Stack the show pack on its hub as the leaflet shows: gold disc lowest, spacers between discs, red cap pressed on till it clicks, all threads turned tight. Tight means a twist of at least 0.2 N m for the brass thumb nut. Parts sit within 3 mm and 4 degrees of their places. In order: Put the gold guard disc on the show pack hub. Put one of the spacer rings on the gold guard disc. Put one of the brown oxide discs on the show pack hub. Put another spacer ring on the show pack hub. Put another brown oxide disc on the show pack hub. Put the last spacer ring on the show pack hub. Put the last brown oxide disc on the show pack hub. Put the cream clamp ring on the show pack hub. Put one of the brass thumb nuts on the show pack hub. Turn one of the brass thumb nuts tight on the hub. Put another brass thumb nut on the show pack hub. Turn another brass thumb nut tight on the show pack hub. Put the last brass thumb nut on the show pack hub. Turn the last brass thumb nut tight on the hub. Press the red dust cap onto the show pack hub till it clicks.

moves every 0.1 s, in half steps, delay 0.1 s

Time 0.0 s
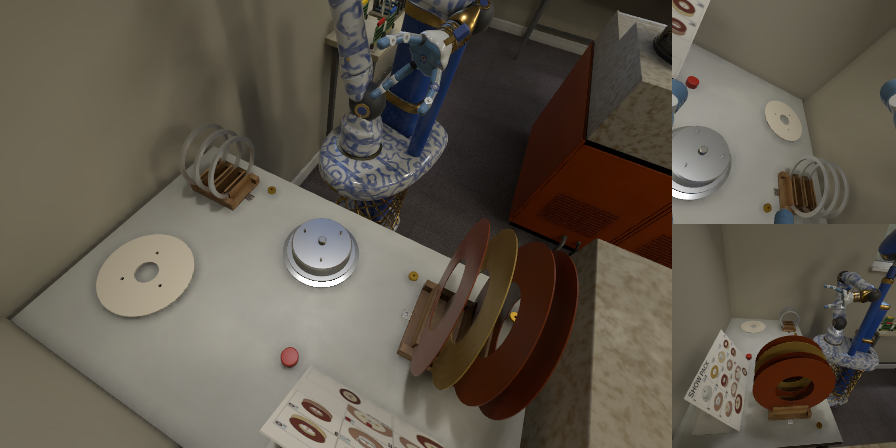C556 R537589397429529436430483570142t500418647i571541647m429541647e507564471

hold
R500494500
R500482500e500484500
R500468500e500466500
R500456500e500456500
R500446500e498458501
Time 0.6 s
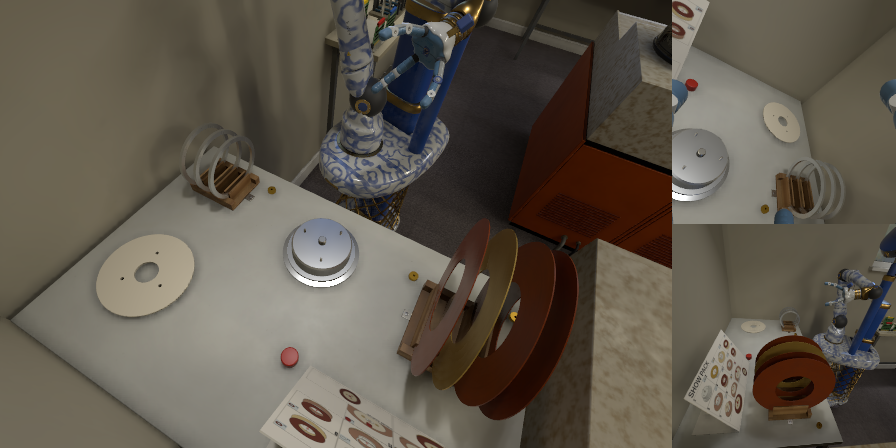C556 R537583397429529436430483570142t500418647i571541647m429541647e507558471

R500450500e498460501
R498458501e500460500
R500460500e500458500
R500460500e500458500
R500460500e500458500
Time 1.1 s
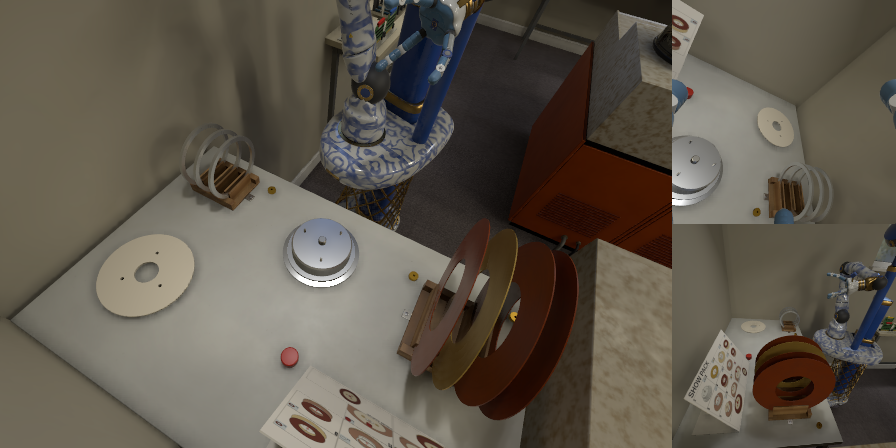C556 R537571398429529436430483570142t500418647i571541647m429541647e507547471

R500460500e500458500
R500468500e500458500
R500482500e502468499
hold
hold
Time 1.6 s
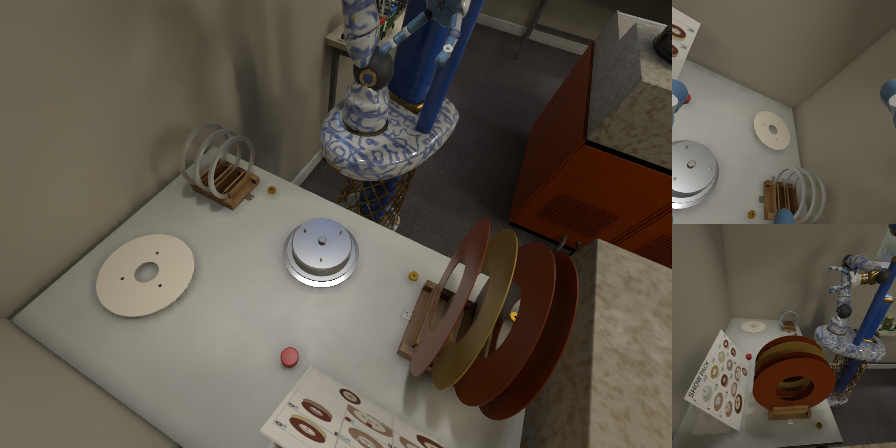C556 R537564398429529436430483570142t500418647i571541647m429541647e507538471

hold
hold
hold
B499503505
B497510519
B495520537
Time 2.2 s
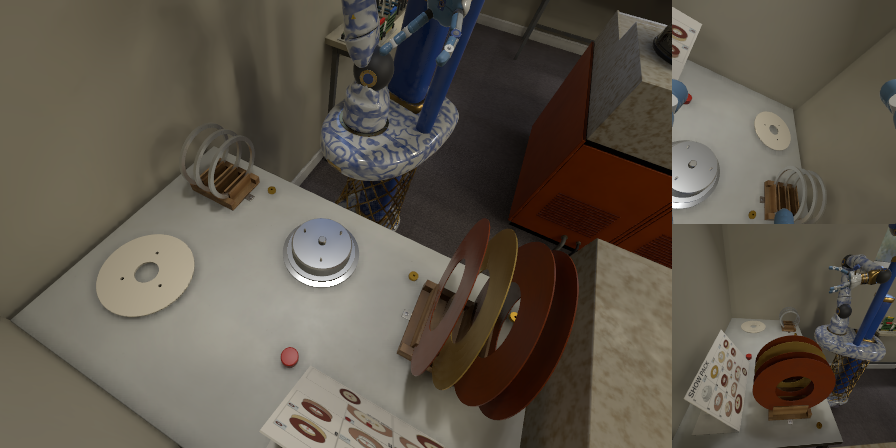C556 R540564397431529434429484568142t500418647i571541647m429541647e509538469

B493528552
B491532560
B490533563
B491531558
B493526549
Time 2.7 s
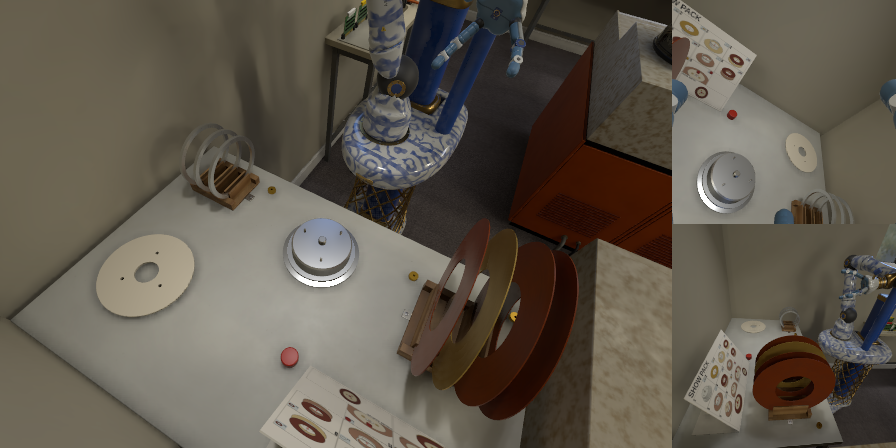C556 R571564389446529421416483552142t500418647i571541647m429541647e525538453

B495518533
B498508515
hold
hold
hold
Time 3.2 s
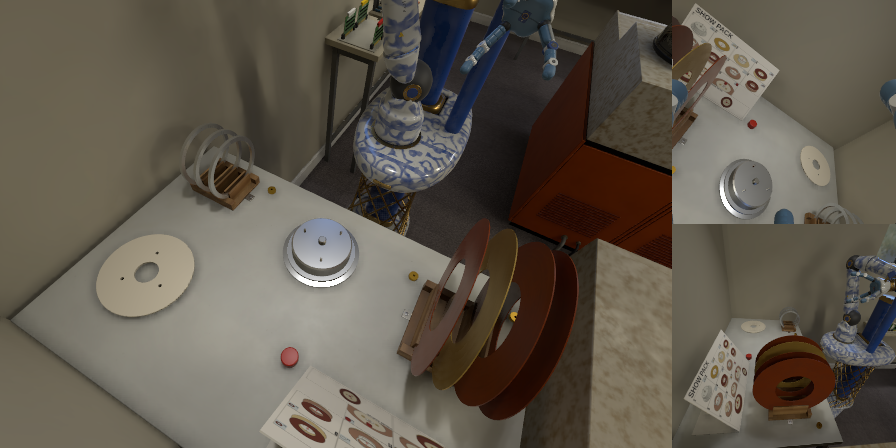C556 R580564389451529418413483546142t500418647i571541647m429541647e530538450

hold
hold
hold
hold
E498500
E481500
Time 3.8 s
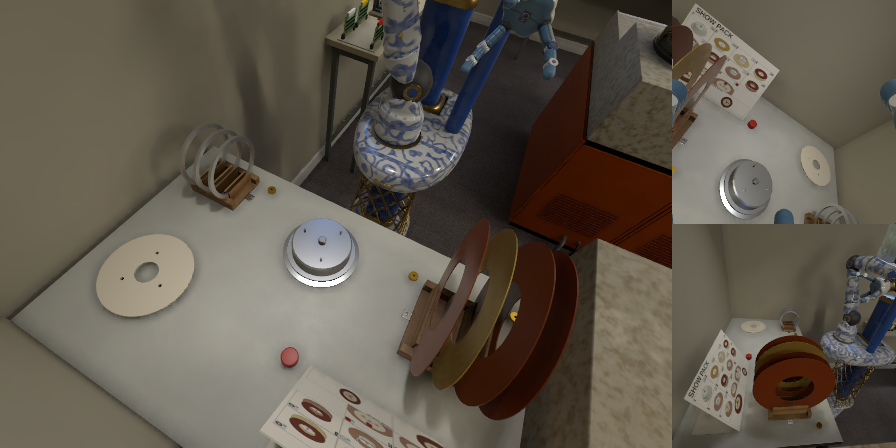C556 R580564389451529418413483547142t500418647i571541647m429541647e530538450

E453500
E423500
E407500
E413500
E439500
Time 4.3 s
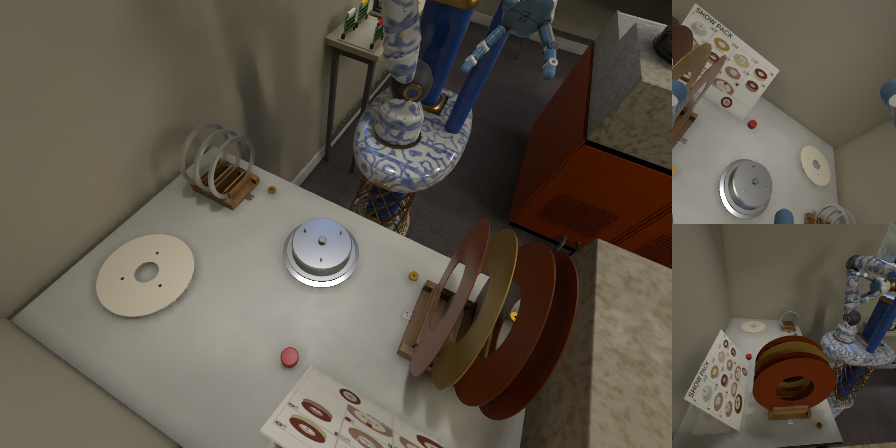C556 R580564389451529418413483547142t500418647i571541647m429541647e530538450

hold
hold
hold
hold
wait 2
R501502492500498500500t500502500i499499500m501499500
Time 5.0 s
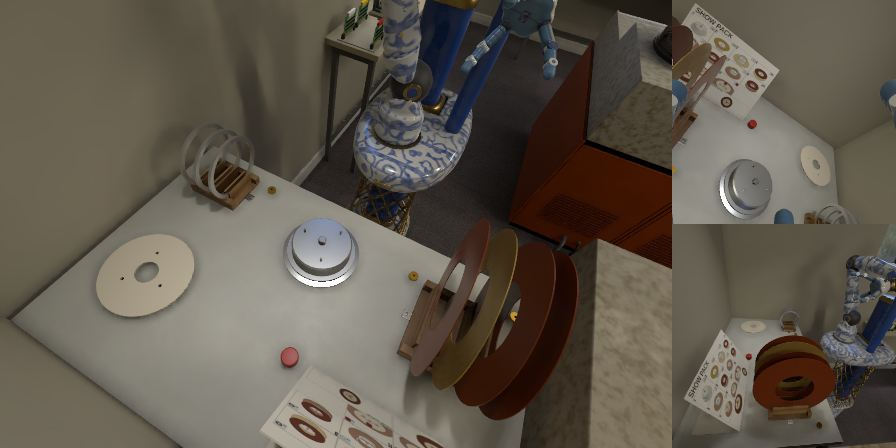C556 R580564389451529418413483547142t500418647i571541647m429541647e530538450

R501506483500496503500t500507500i494497500m506497500e502500512
R501510467498494504500t500512500i490494500m510494500e504500517
R504514452497492505500t500511500i490495500m510495500
R510522431495486510500t500508499i491495499m509495499
R515528416493482514500t500506500i491495500m509495500
